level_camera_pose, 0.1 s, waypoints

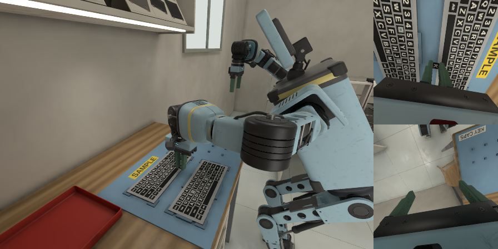R 277 211 1009, 0 100 0, -51 0 -86, 110. L -19 418 565, 0 100 0, -83 -1 56, 15. Base. Camera 462, 0 40 92, 100 -1 0
R569553502500600500449500414110 L495604391500600500417499556015 B500500500

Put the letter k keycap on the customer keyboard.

L510606386501600500417501555014
